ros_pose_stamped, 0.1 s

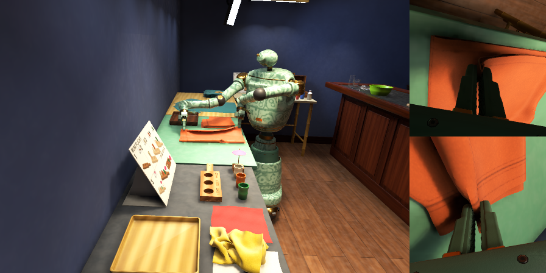R 675 -324 49, 46 51 -73, 49 53 69, 8. L 296 -86 53, 36 24 -90, 60 68 42, 5. Base. Camera 2022 1105 691, -70 -63 -33, -68 73 4
right_pose: {position: {x: 0.6752, y: -0.3235, z: 0.0495}, orientation: {x: 0.338, y: 0.865, z: 0.346, w: 0.131}}
right_gripper: {position: 0.0084}
left_pose: {position: {x: 0.2965, y: -0.0860, z: 0.0529}, orientation: {x: 0.353, y: 0.909, z: 0.183, w: 0.125}}
left_gripper: {position: 0.0049}
base: {forward: 0.0000, left: 0.0000, turn_left: 0.000}

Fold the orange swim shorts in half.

right_pose: {position: {x: 0.6733, y: -0.3240, z: 0.0436}, orientation: {x: 0.336, y: 0.862, z: 0.354, w: 0.135}}
right_gripper: {position: 0.0064}
left_pose: {position: {x: 0.2895, y: -0.0900, z: 0.0422}, orientation: {x: 0.350, y: 0.904, z: 0.199, w: 0.143}}
left_gripper: {position: 0.0068}
base: {forward: -0.0001, left: -0.0001, turn_left: 0.000}
